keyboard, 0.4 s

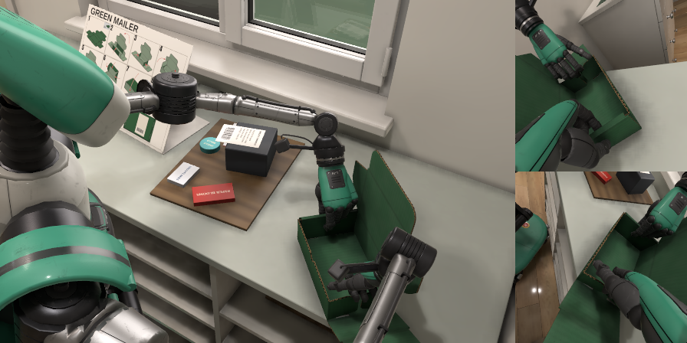R 208 774 486, 7 95 -32, -18 32 93, 0, tips 65 96 80, 23 81 105, 4 84 111, -14 79 106, -32 69 91. L 160 793 732, -1 100 5, -24 -5 97, 0, tips 17 -41 123, 16 -59 122, 6 -45 62, -10 -43 56, -22 -42 51. Base. Camera 1618, 1 66 75, 100 -1 0

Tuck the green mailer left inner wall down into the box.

R> index 1 -1 0 L> f4 i1
